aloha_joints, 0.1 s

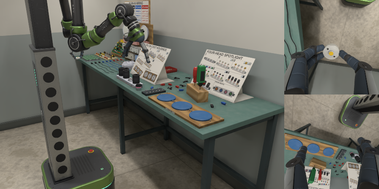R joints 55 -10 135 0 -90 -170, 280 -477 1129, 4 13 -99, -46 88 10, 126, tips 0 -75 146, 12 74 147, -12 74 147. L joints 62 13 78 -33 -109 -63, 245 630 950, 5 2 -100, -100 -7 -5, 36, tips 0 27 145, 12 -26 146, -12 -26 146. Torso joints 826. Base. Camera -295 -1602 1380, 45 83 -34, 88 -48 -2
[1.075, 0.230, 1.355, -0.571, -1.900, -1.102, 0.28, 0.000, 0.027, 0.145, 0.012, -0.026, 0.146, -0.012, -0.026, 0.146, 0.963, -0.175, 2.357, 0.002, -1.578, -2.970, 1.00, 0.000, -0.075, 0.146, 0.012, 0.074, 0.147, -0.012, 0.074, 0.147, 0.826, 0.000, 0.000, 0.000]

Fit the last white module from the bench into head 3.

[1.031, 0.065, 1.578, -0.339, -1.977, -0.779, 0.17, 0.000, 0.019, 0.143, 0.012, -0.019, 0.144, -0.012, -0.018, 0.144, 0.964, -0.175, 2.356, 0.003, -1.578, -2.970, 1.00, 0.000, -0.075, 0.146, 0.012, 0.074, 0.147, -0.012, 0.074, 0.147, 0.826, 0.000, 0.000, 0.000]
